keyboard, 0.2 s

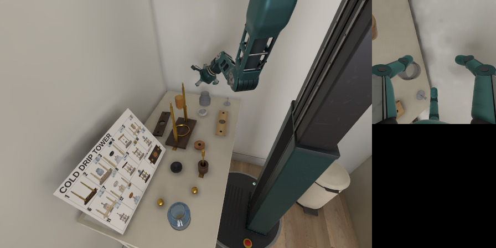R 82 563 966, -7 67 74, 83 -37 42, 100, tips 0 -58 153, 50 29 153, -50 29 153. Base. Camera 1474, -5 70 71, 100 7 0

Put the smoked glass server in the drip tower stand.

> f22
